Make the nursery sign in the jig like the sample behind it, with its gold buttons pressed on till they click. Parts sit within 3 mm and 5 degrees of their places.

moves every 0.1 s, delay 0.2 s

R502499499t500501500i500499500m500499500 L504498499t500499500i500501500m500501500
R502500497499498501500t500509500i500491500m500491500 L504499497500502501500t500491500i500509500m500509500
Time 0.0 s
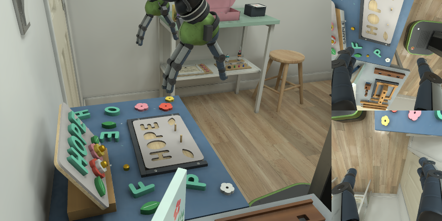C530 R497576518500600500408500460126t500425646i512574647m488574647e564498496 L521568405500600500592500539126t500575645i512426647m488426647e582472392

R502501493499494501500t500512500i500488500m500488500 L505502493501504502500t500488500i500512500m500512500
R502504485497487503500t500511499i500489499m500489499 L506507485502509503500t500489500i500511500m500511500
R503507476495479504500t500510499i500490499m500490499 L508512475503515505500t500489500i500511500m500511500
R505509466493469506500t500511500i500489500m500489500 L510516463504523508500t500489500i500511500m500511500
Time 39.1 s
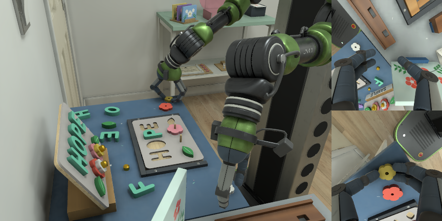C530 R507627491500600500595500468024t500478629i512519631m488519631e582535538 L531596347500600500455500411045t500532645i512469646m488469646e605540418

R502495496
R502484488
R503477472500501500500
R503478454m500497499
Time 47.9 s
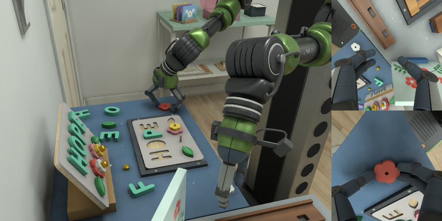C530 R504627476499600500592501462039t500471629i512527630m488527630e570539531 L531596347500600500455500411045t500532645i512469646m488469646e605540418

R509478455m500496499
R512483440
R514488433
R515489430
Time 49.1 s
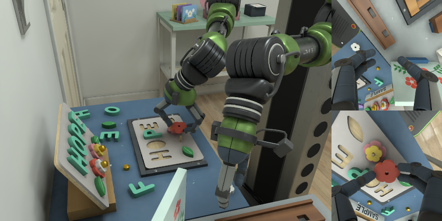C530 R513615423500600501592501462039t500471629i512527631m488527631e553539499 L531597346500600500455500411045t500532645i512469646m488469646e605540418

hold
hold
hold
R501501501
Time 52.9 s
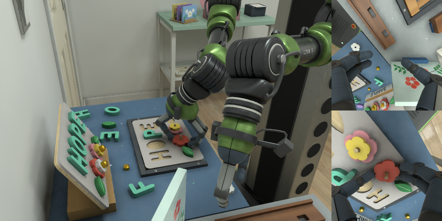C530 R514623420500600500592500462048t500467630i512533632m488533632e551537491 L531597347500600500455500411053t500535634i512467634m488464638e605540418

Rt500497500 Lt500497499i500503499m500502498
Rt500497500 Lt500498499i500501499m500502499
Rt500497501 Lt500496498i500503499m500504499
Rt500498501 Lt500499500i500501500m500501500
Lm500501500
R500499502t500499501
R500498502
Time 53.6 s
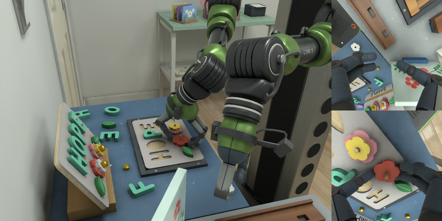C530 R514623420500600500592500462050t500466630i512533632m488533632e551537491 L531596347500600500455500411037t500527629i512474630m488473630e605540418

R499489503 L502505508500501500500
R499475505 L505514520500504500500
R495464515t500501499 L509524535500508500500
R489463531 L512532546500512500500
R483469547t500501500 L514538553500514500500
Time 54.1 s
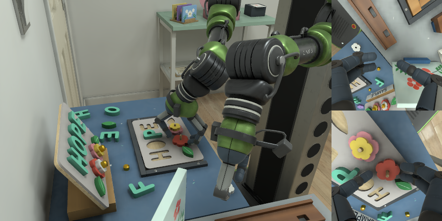C530 R514620421500600500592500462051t500465631i512533632m488533632e552538493 L532598348500600500454500411037t500528630i512474630m488473630e607540419

R478477559500501500500 L514540556500515500500
R475483565 L513539551500513500500
R474486567500502500500 L510536540500510500500
R474487567 L507528526500507500500
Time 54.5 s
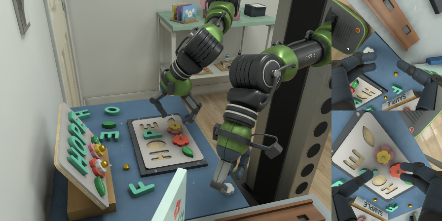C530 R509610433500600500592500462050t500466631i512533632m488533632e554540506 L536610364500600500442500419037t500528630i512474630m488473630e617539425

R475487567 L504517514
R475487567500501501500
R475487567500502501500 L501501502
R475487568
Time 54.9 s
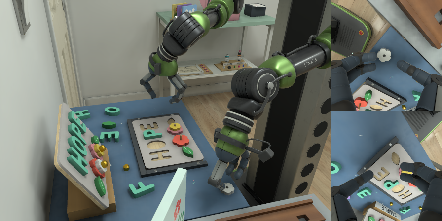C530 R501605455501600499592499460050t500466631i512533632m488533632e561540521 L538620374501600500434500425037t500528630i512474630m488473630e623538426

R475487567501502501500
R475488567
R475488567501501501500
R477489562
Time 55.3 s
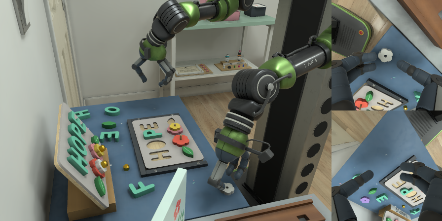C530 R493601477501600499591499459050t500466631i512533632m488533632e571539529 L539620375500600500434500425037t500528630i512474630m488473630e623537426

R480490553501501501500
R485493538
R491495522
hold
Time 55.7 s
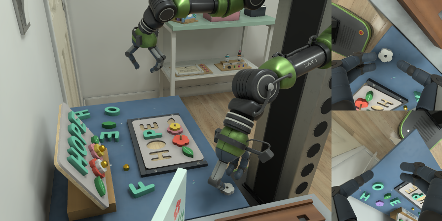C530 R485597497501600499591499458050t500466631i512533632m488533632e580538526 L539620375500600500434500425037t500528630i512474630m488473630e623537426

hold
hold
R501500500
hold
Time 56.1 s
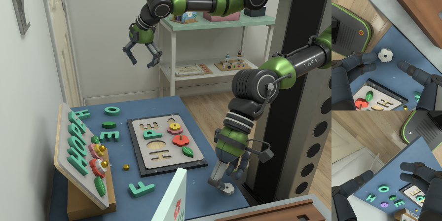C530 R483596503500600500590500457050t500466631i512533632m488533632e580538524 L539620375500600500434500425037t500528630i512474630m488473630e623537426

hold
hold
R501500499
hold
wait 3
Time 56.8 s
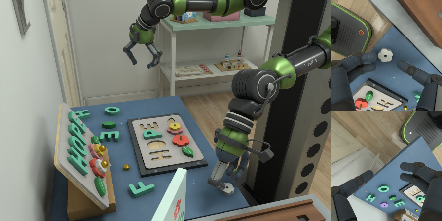C530 R483596502500600500590500457050t500466631i512533632m488533632e580537524 L539620375500600500434500425037t500528630i512474630m488473630e623537426

L501508501500499501500
L502515501500498501500
L502520501
L501518500
L501512500500499500500
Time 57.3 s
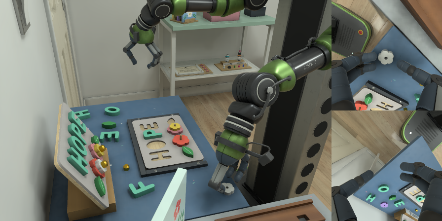C530 R483596502500600500590500457050t500466631i512533632m488533632e580538524 L539623375500600500435500424037t500528630i512474630m488473630e623538425

hold
L501502501
hold
hold
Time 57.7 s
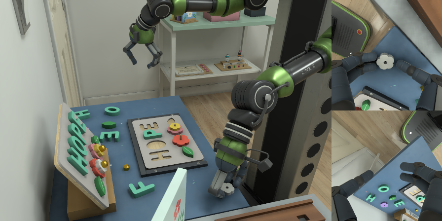C530 R483596503500600500590500457050t500466631i512533632m488533632e580537524 L539627375499600500436500423036t500527629i512474630m488473630e621538425

Lt500497500i500504500m500504500
Lt500496500i500505500
Li500505500m500505500
Lt500496500i500505500m500505500
Lt500496501i500505500m500504500
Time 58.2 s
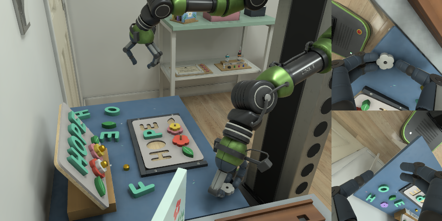C530 R483596502500600500590500457050t500466631i512533632m488533632e580537524 L539627375499600500436499423030t500524629i512477630m488476630e621538425

Lt500496501i500505500m500505500
Lt500501501i500501500m500500501
Lt500499499i500501499m500501499
Lt500496498i500503498m500502498
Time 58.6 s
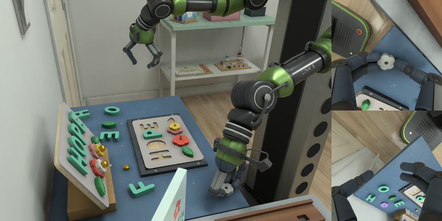C530 R483596503500600500590500457050t500466631i512533632m488533632e580537524 L539626375499600500436499423024t500522629i512481631m488480631e621538425

hold
L501500502
L498490507
L494480514
L484476529
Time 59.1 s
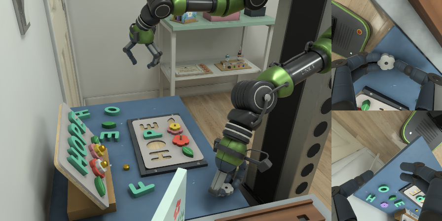C530 R483596503500600500590500457050t500466631i512533632m488533632e580538524 L539627375500600500436500423024t500521628i512481631m488480630e621538425

L476480543
L470486553
L468488556
L468489558
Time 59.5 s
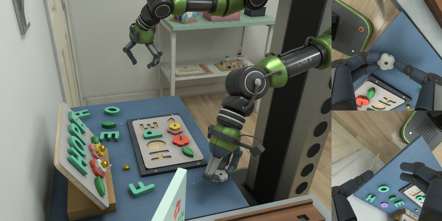C530 R483596503500600500590500457050t500466631i512533632m488533632e580538524 L535621383500600500436500423023t500521629i512481631m488480630e624538422

L468489558
L468490558
L469491556
L474496547
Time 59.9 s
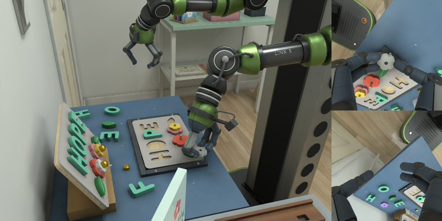C530 R483596502500600500590500457050t500466631i512533632m488533632e580538524 L524617401500600499436499423023t500521629i512481631m488480630e619539414

L481502535
L489504521
hold
hold
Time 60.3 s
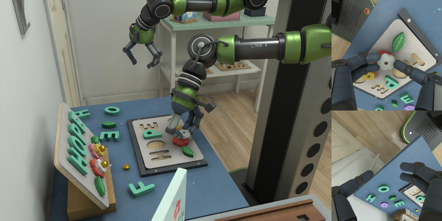C530 R483597503500600500590500457050t500466631i512533632m488533632e580538524 L515615418500600500436500423023t500521629i512481631m488480630e609540413

hold
hold
L501500500
L502502499
L502504499
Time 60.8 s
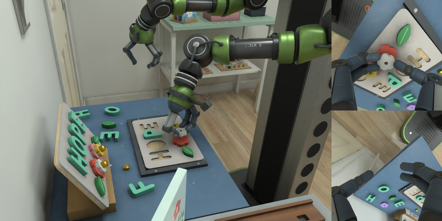C530 R483596503500600500590500457050t500466631i512533632m488533632e580537524 L514616420500600500436500423023t500521629i512481631m488480630e607540413

L502506499
L501508500
L501510500
L501510500
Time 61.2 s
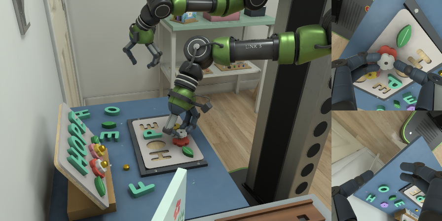C530 R483596503500600500590500457050t500466631i512533632m488533632e580538524 L514618420500600500436500423023t500521629i512481631m488480630e607540413

L501509500
hold
hold
hold
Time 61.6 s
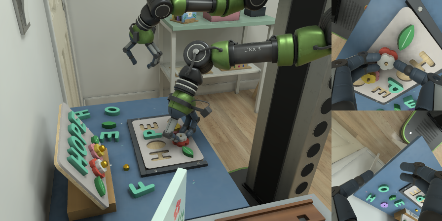C530 R483597503500600500590500457050t500466631i512533632m488533632e580537524 L514621420500600500436500423023t500521629i512481631m488480630e606540413

hold
Lt500498500i500502500m500501500
Lt500500501i500501500m500501500
Lt500502500i500498500m500498500
Lt500503500i500497500m500497500
Lt500504500i500496500m500496500
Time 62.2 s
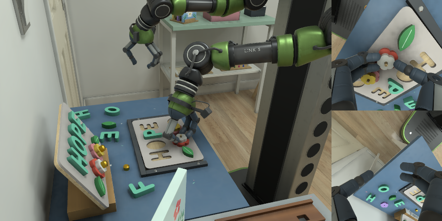C530 R483596503500600500590500457050t500466631i512533632m488533632e580537524 L514621420500600500436500423024t500521629i512480631m488480630e606540413

Lt500502500i500496500
Lt500501500
Lt500501500
hold
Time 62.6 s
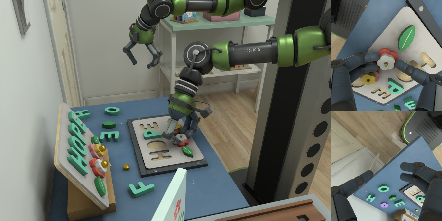C530 R483597503500600500590500457050t500466631i512533632m488533632e580538524 L514621420500600500436500423032t500525629i512476631m488476630e606540413

hold
L501498501
L501497501
L501488498
L500474495
L498469482
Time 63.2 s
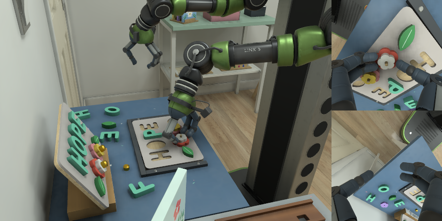C530 R483597503500600500590500457050t500466631i512533632m488533632e580537524 L514621420500600500436500423033t500526629i512475631m488475630e606540413

L496474463500499500500
L494487444500498500500
L493499433
L492506429499498500500
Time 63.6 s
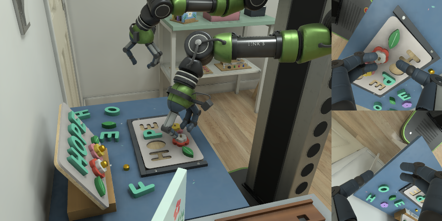C530 R483596503500600500590500457050t500466631i512533632m488533632e580537524 L513612413500600501436500423033t500526629i512475631m488475630e608540413

L492509427499498500500
L492510427499498500500
L492511427499498500500
L493512434499498501500
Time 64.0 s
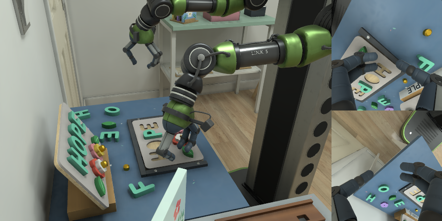C530 R483596502500600500590500457050t500466631i512533632m488533632e580537524 L510614390500600501438501422033t500526629i512475631m488475630e606541415

L495515447499498501500
L497514464
L499509481
hold
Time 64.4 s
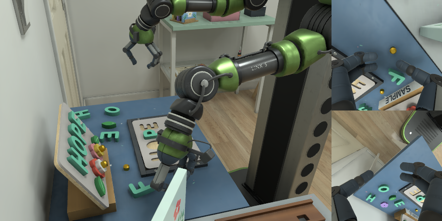C530 R483597502500600500590500457050t500466631i512533632m488533632e580537524 L507619370500600501440501420033t500526629i512475631m488475630e597540413

hold
hold
hold
L501508500i500501499
L501515500t500497499i500503499m500502499
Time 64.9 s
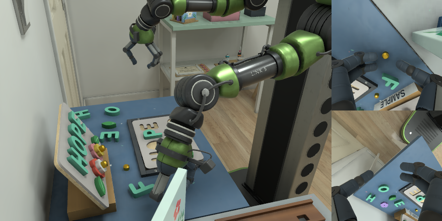C530 R483596503500600500590500457050t500466631i512533632m488533632e581537524 L507620366500600500440500420033t500526629i512475631m488475630e595540412

L502520500t500497500i500504500m500503500
L501518501t500499500i500501500m500501500
L501512501t500497499i500502499m500502499
Lt500499500i500501500m500500501
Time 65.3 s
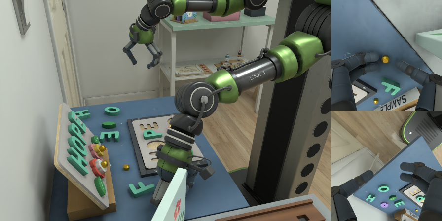C530 R483596502500600500590500457050t500466631i512533632m488533632e581537524 L507625366500600500440500420029t500524629i512478630m488477630e594540411

Lt500498500i500502500m500502500
Lt500497499i500503499m500503499
Li500503499m500503499
Lt500497499
Lt500500501
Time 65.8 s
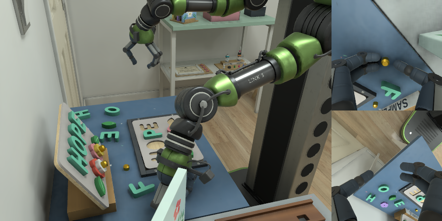C530 R483596502500600500590500457050t500466631i512533632m488533632e581537524 L507627366500600500440500420023t500521628i512481630m488480630e593540411

Lt500500501i500501500
Lt500500501
hold
Lm500501501
hold
Lt500499500m500501500
Li500501501
hold
Li500501500m500501500
hold
Lt500499501i500501500
L501494504500498500500
L502483511500495500500m500501500
L504477526500490500500t500499500i500501500
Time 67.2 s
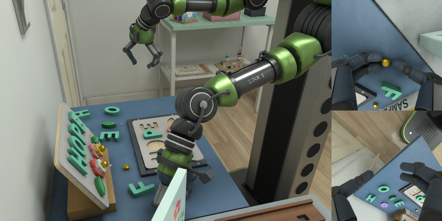C530 R483596502500600500590500457050t500466631i512533632m488533632e581537524 L507627366500600500440500420018t500518627i512483630m488482630e593540411

L505478544500484500500i500501500m500501500
L507484558500479500500t500498501i500502501m500502501
L508487565500475500500t500497501i500504501m500504501
L508489566500475500500t500496501
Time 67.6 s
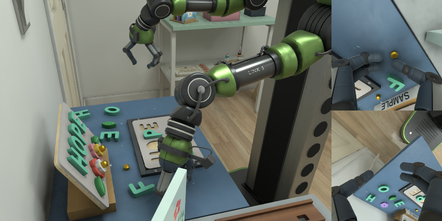C530 R483596502500600500590500457050t500466631i512533632m488533632e581537524 L508622373500600500448500415016t500517628i512484630m488483630e597540413

L506492548500481500500t500496501i500505500m500505500
Lt500495500i500505500m500505500
L502498509t500495500i500505500m500505500
Lt500495500i500505500m500505500
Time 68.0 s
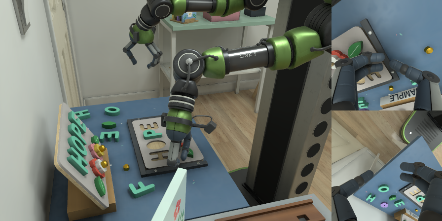C530 R483596503500600500590500457050t500466631i512533632m488533632e580538524 L511618394499600499472499404008t500513629i512488631m488487631e600541414

Lt500495500i500504500m500505500
Lt500499499i500501499m500501499
L500499491500503500500t500503500i500497500m500497500
L498500478500508500500t500509500i500491500m500491500
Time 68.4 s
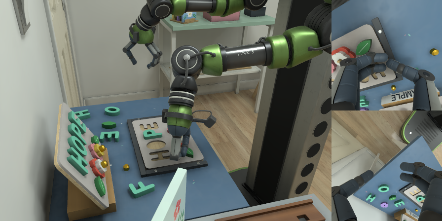C530 R483596502500600500590500457050t500466631i512533632m488533632e580538524 L511618396500600500475500403000t500507630i512494631m488493631e599541415

L497500462500514500500t500513500i500487500m500488500
L495500451500519500500t500511500i500488500m500489500
L495499444500522500500t500507500
L494499442500522501500
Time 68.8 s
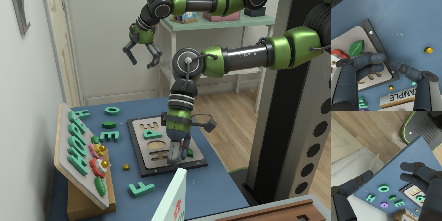C530 R483597503500600500590500457050t500466631i512533632m488533632e580538524 L510618390500600500468500405010t500515629i512487631m488486630e599541414

L495503449499519501500
L497508461499514501500
L499508477499509500500
L500505489
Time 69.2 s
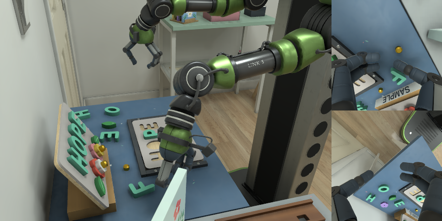C530 R483596502500600500590500457050t500466631i512533632m488533632e580537524 L508618372500600501447501415024t500521629i512479631m488480631e597540413

hold
hold
hold
L501507501
